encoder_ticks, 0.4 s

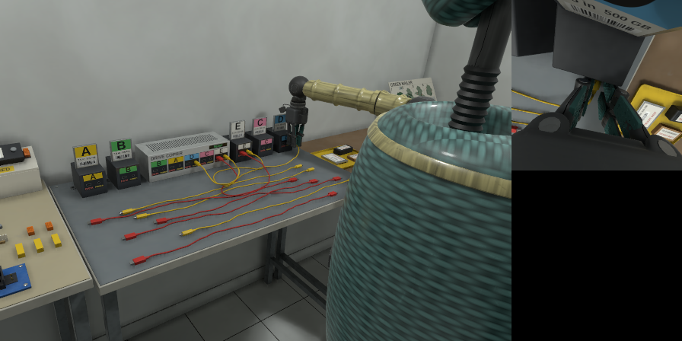R joints 130 90 50 79 -91 -91 18, 568 -883 54, -1 1 -100, -48 -88 0, 17. Torso joints 566. Base. Camera 113 577 598, 36 -84 -41, -91 -42 6
3529,3073,2619,2948,1018,1014,2251,17,566,0,0,2048

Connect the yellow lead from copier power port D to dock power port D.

3554,3085,2642,2977,997,968,2277,17,566,0,0,2048
